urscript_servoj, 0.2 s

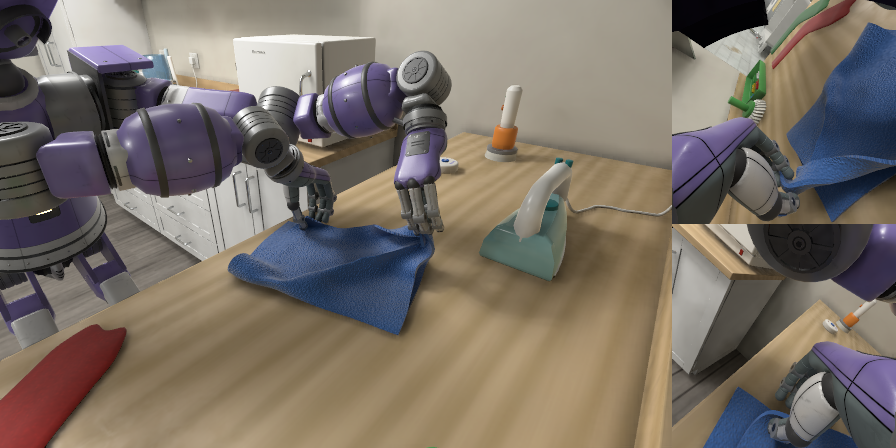R joints 120 -21 -90 52 108 -53 -34, 451 324 29, 4 7 -100, -16 98 6, 21, tips 16 28 124, 21 65 125, 4 63 125, -13 61 122. L joints 109 36 -30 39 75 -92 -85, 675 352 88, 28 9 -95, -27 96 1, 16, tips 15 -30 125, 21 -60 126, 4 -60 125, -13 -60 122. Torso joints 361. Camera 907 -120 371, -57 66 -49, 76 65 -1
servoj([2.1023, -0.3590, -1.5701, 0.9063, 1.8806, -0.9227, -0.5948]) # right
rq_move(199) # right
set_thumb([0.016, 0.028, 0.124]) # right
set_index([0.021, 0.065, 0.125]) # right
set_middle([0.004, 0.063, 0.125]) # right
set_ring([-0.013, 0.061, 0.122]) # right
servoj([1.9098, 0.6249, -0.5265, 0.6881, 1.3097, -1.5986, -1.4806]) # left
rq_move(214) # left
set_thumb([0.015, -0.030, 0.125]) # left
set_index([0.021, -0.060, 0.126]) # left
set_middle([0.004, -0.060, 0.125]) # left
set_ring([-0.013, -0.060, 0.122]) # left
set_torso([0.361])

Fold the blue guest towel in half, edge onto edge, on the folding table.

servoj([2.1022, -0.3503, -1.5700, 0.9169, 1.8792, -0.9222, -0.5926]) # right
rq_move(218) # right
set_thumb([0.014, 0.032, 0.124]) # right
set_index([0.021, 0.061, 0.125]) # right
set_middle([0.004, 0.058, 0.125]) # right
set_ring([-0.013, 0.055, 0.122]) # right
servoj([1.9047, 0.6230, -0.5256, 0.7003, 1.3095, -1.5972, -1.4702]) # left
rq_move(236) # left
set_thumb([0.015, -0.034, 0.125]) # left
set_index([0.021, -0.056, 0.126]) # left
set_middle([0.004, -0.056, 0.125]) # left
set_ring([-0.013, -0.054, 0.122]) # left
